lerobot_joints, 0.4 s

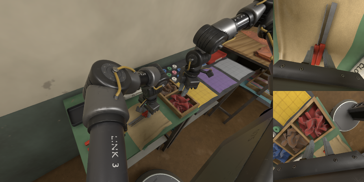R joints 122 45 -125 136 -66 7 116, 389 -301 142, 0 0 -100, -87 50 0, 29. L joints 94 -22 -116 74 -65 11 99, 449 -122 15, 0 0 -100, 100 3 0, 30. Torso joints 756. Base. Camera 198 175 615, 52 -43 -74, -60 -80 5
{"right_j1.pos": 121.8, "right_j2.pos": 44.7, "right_j3.pos": -125.4, "right_j4.pos": 136.2, "right_j5.pos": -66.3, "right_j6.pos": 7.3, "right_j7.pos": 115.8, "right_grip.pos": 26, "left_j1.pos": 94.1, "left_j2.pos": -21.6, "left_j3.pos": -115.7, "left_j4.pos": 73.9, "left_j5.pos": -64.6, "left_j6.pos": 11.1, "left_j7.pos": 98.6, "left_grip.pos": 27, "t1.pos": 755.6, "forward.pos": 0.0, "left.pos": 0.0, "turn_left.pos": 0.0}

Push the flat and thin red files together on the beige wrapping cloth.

{"right_j1.pos": 121.8, "right_j2.pos": 44.7, "right_j3.pos": -125.4, "right_j4.pos": 136.2, "right_j5.pos": -66.3, "right_j6.pos": 7.3, "right_j7.pos": 115.8, "right_grip.pos": 26, "left_j1.pos": 94.5, "left_j2.pos": -21.4, "left_j3.pos": -115.3, "left_j4.pos": 74.3, "left_j5.pos": -64.8, "left_j6.pos": 11.1, "left_j7.pos": 98.8, "left_grip.pos": 36, "t1.pos": 755.6, "forward.pos": 0.1, "left.pos": 0.0, "turn_left.pos": 0.0}
